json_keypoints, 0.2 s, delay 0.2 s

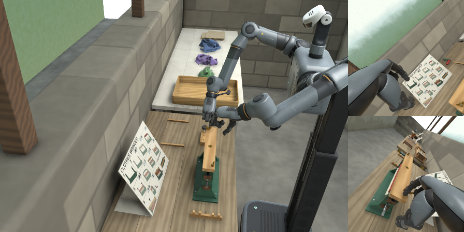R 516 46 244, 0 2 -100, 9 100 2, 34, tips 16 11 123, 27 80 125, 6 44 75, -13 40 67. L 443 492 511, 28 -7 -96, -93 24 -28, 26, tips 16 -18 124, 26 -75 125, 6 -44 75, -13 -40 67. Base. Camera 396 1559 1225, 18 -83 -53, -97 -22 2
{"right": {"points": [515.4, 43.6, 364.2, 513.1, 19.1, 243.7, 518.1, 73.1, 244.8], "thumb": [16.3, 11.2, 123.4], "index": [26.6, 80.2, 124.6], "middle": [5.6, 43.5, 74.6], "ring": [-13.1, 40.0, 66.5]}, "left": {"points": [410.3, 499.7, 625.6, 422.2, 496.9, 504.1, 464.5, 486.2, 517.0], "thumb": [16.4, -17.7, 123.9], "index": [26.1, -75.5, 124.7], "middle": [5.6, -44.0, 74.6], "ring": [-13.1, -40.3, 66.6]}, "base": [0.0, 0.0, 0.000]}

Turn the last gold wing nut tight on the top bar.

{"right": {"points": [509.7, 54.5, 364.4, 507.1, 29.4, 243.8, 512.1, 84.6, 245.0], "thumb": [16.4, 11.8, 123.3], "index": [26.6, 82.2, 125.6], "middle": [5.6, 43.6, 74.7], "ring": [-13.1, 40.0, 66.6]}, "left": {"points": [409.9, 500.4, 625.4, 421.9, 497.5, 503.9, 464.1, 486.8, 516.8], "thumb": [16.3, -17.6, 123.8], "index": [25.9, -75.4, 124.5], "middle": [5.6, -44.0, 74.7], "ring": [-13.3, -40.2, 66.7]}}
